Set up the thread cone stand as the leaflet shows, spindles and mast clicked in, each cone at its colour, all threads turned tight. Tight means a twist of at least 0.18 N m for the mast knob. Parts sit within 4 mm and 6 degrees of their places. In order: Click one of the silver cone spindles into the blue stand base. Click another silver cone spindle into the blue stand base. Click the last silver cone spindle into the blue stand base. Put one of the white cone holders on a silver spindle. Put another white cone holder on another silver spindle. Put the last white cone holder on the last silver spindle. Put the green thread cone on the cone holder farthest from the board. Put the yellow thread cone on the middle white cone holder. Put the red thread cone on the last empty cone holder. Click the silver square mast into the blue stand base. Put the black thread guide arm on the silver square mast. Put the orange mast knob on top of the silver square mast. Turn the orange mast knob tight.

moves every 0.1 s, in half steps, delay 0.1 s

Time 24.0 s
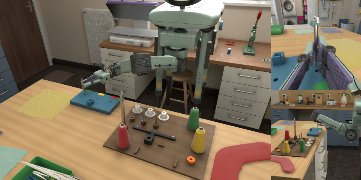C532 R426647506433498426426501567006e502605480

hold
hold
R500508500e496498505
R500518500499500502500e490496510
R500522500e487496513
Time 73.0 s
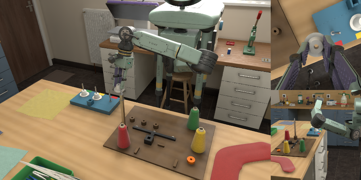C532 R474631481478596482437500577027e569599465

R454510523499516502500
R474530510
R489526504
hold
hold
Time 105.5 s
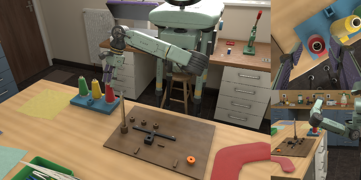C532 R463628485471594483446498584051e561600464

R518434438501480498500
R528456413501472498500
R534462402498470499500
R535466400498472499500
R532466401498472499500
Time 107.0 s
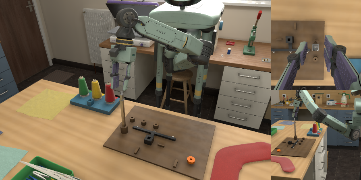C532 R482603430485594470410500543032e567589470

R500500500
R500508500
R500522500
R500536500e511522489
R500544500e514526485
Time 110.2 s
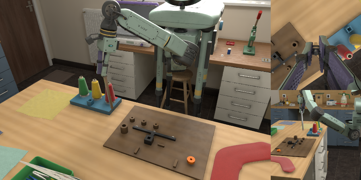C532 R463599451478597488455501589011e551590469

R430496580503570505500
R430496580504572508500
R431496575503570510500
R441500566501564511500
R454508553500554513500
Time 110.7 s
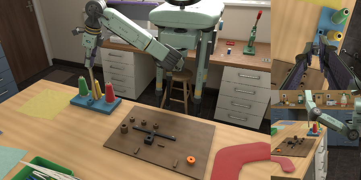C532 R442598474472595509525498597011e533594469

R471524533499532507500
R482534519500512503500
R491528508
hold
hold
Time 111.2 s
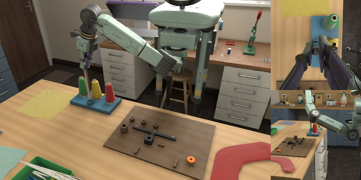C532 R436604481470594515544500590011e527600468

hold
R497506500500498500500
R496514502
R496524502
R499530502
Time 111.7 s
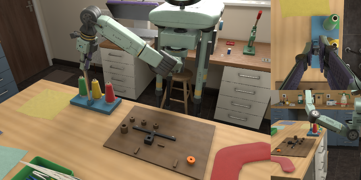C532 R436606481470594515543500590011e528600468

R500536500
R500542500
R500536500
R500528500
R500526500
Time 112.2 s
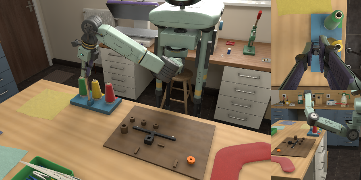C532 R436615481470594515543500590011e530606465

R501526498
R498528499
R498522499501500496500
R498516499
R498508499
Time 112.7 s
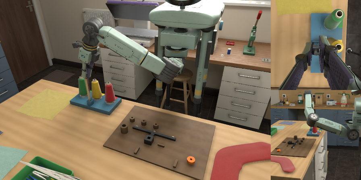C532 R436616481469594515543500590011e531607464

R498500499
R498492499
R500490500
hold
hold
R503492500499500502516
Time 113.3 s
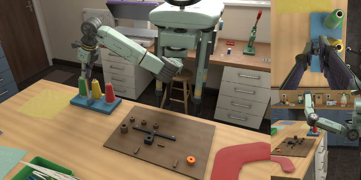C532 R436616481471594515543499590011e530606465

hold
hold
R500500500
hold
hold
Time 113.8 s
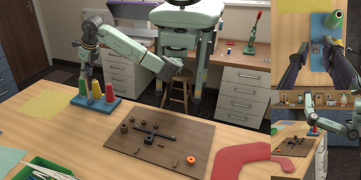C532 R436615481470594514543500590027e530606465

R500486500
R500460500
R505438497500498500517
R513428490501494498500
R526450477501484496500
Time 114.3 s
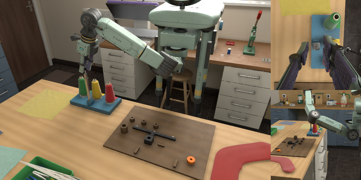C532 R437606480470594514542499591030e529601467

R542490462499472494500e533494493
R555524449498466493500
R561536441498462493500
R564538441501462493500
R564538444499462494500
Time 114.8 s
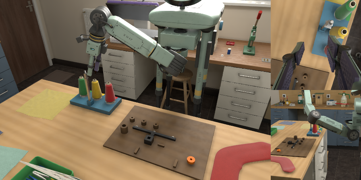C532 R449606469472596506515499599044e538599466

R562536444499462494500
R562536444499460494500
R563536442498460496500
R562536444497462498500
R562536444498464499500
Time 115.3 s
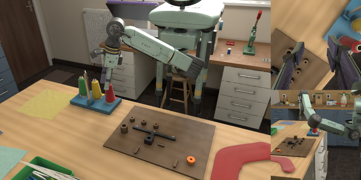C532 R466616454475597495479500598044e557603462

R563536442498462499500e558520497
R563536445498462499500
R564536444497462500500
R563536442497462500500
R562536444497462500500
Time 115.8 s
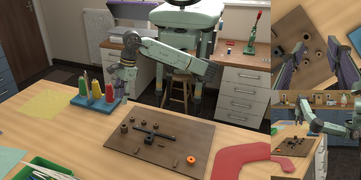C532 R483626439478597485447501585044e573608462

R563538442496460502500
R564536444495460503500
R563534445495462503500
R562536444495464506500
R558538446495464506500e543526510
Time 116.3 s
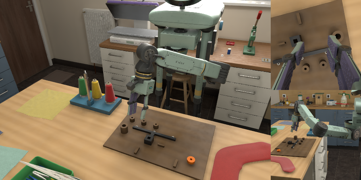C532 R498634426483595476423502564044e588612465

R547536456496466505500e534526509
R533538470498476503500
R522544482
R510538490497498500500
R505520497
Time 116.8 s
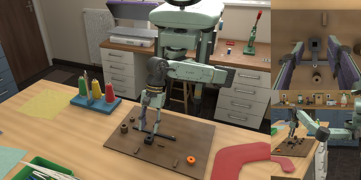C532 R509646415485594470410500543044e596619467

R500504500500500500500
R500500500
hold
R500512500
R500534503
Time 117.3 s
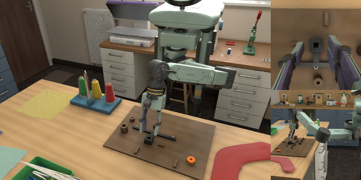C532 R509648415485594469410500543044e597620467

R500548503
R500546500
R500534500
hold
R500504500
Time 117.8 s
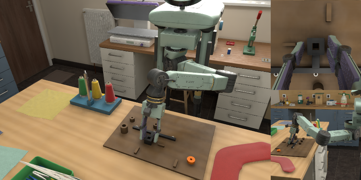C532 R509658415485594469410500543044e599625467

hold
R500500500500500500460
R500500500500500500460
R500498500500500500460
R500500500500500500461
R500500500
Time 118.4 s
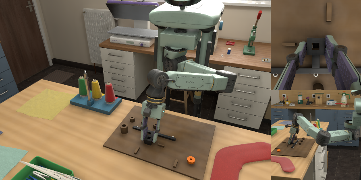C532 R509658415485594469410500543032e599625467

hold
hold
hold
R496476505
R490452513
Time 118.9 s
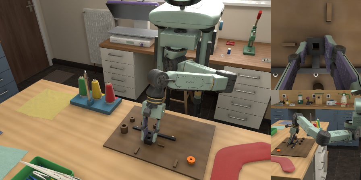C532 R509658415485594469410500543031e599625467

R471440533
R451440553
R440442567
R437444570
R436446572e447460489
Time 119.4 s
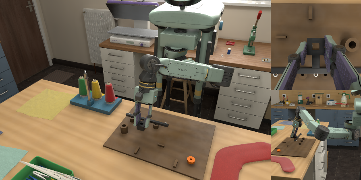C532 R502645423485594469410500543031e592616466

R437448570e443462491
R437448570e441460494
R437446570
R436444572
R436446572
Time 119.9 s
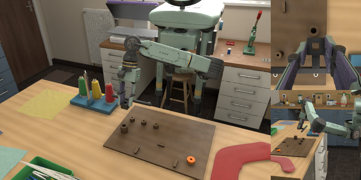C532 R484630444485594469410500543031e577604464

R437448570
R436448572
R437446570
R437446570
R439448569
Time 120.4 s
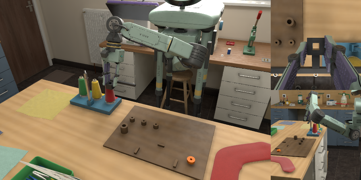C532 R469617461486594469410500543031e559591468

R441452566e428468527
R452460554e436482521
R466472540e452494513
R482486519e473500505
hold
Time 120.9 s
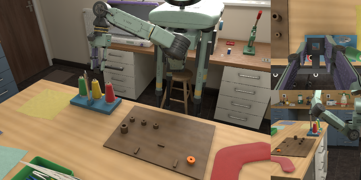C532 R453604478485594469410500543031e542584474

hold
hold
R482498504
R463500509
R445500512e443504514
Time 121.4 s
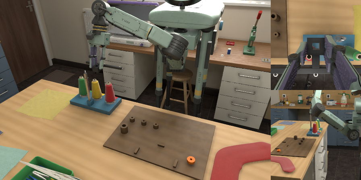C532 R451604479485594469410500543031e539584474

R438500515e436508516
R445500512
R460502509
R479512504
R493526502502500501500
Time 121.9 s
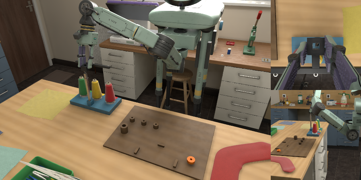C532 R438604482486594469410500543031e525584479

R500534500
R500534500
R500534500
R500534500
R500522500
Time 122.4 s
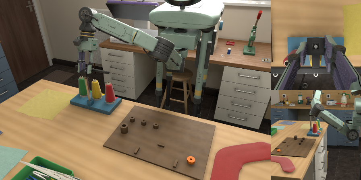C532 R437612482485594470410500543031e526588476

hold
hold
R500502500500500500512
hold
hold
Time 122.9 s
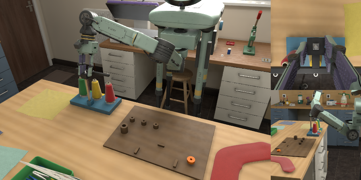C532 R437615482485594469410500543033e526589475

hold
R500496500
R500474500
R501448498500500500503
R509426492e492476519
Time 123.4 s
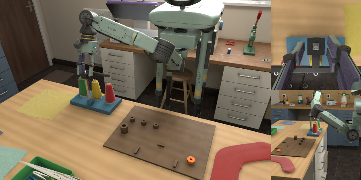C532 R437613482485594469410500543043e526588476

R520422485502496501500e496486512
R541458464506484502500e523500490
R560506446509474505500e553516468
R574532431511468506500
R579536428511468506500
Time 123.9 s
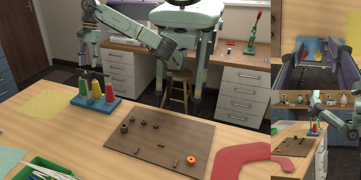C532 R445601475486595472406496534046e531586475

R581534429512468504500
R580536430510468503500
R581536429510468503500
R580536430510468503500e573534478
R581536429510468503500e570536481
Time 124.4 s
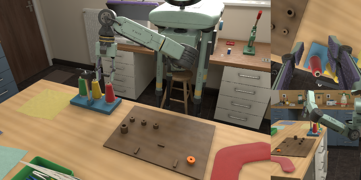C532 R464609459488596476401490508046e552593467

R578536429510468503500e567536486
R578534429510468503500e565524495
R580534430510468500500e569504509
R580536430510468500500e564500512
R580534430509466502500e559512508
